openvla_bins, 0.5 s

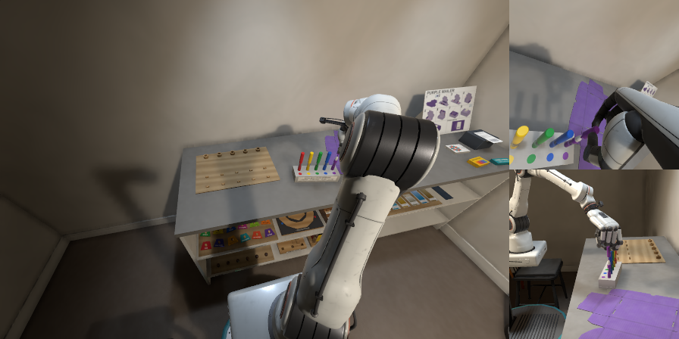R 415 -99 880, 11 72 69, 44 -66 61, 3, tips 25 47 154, 26 80 157, 9 64 89, -14 60 80, -31 59 72. Base. Camera 1519, 0 -72 -69

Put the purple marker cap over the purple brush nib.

128 143 142 128 128 128 0 128 128 128 128 128 128 128 128 128 128 128 128 128 128 128 128 128 128
